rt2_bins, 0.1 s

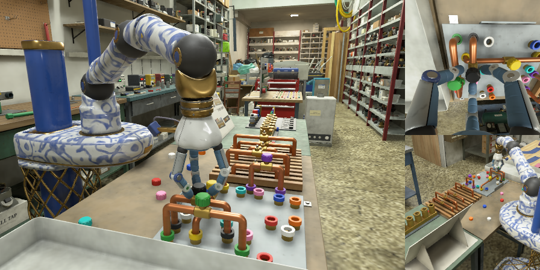R 564 -363 99, 0 6 -100, 49 87 5, 37, tips 0 -27 147, 23 13 147, -22 13 147. Base. Camera 734 -857 338, -30 92 -24, 95 31 -1

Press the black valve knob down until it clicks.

0 128 128 133 128 128 128 209 128 128 128 127 128 128 128 128 128 128 128 128
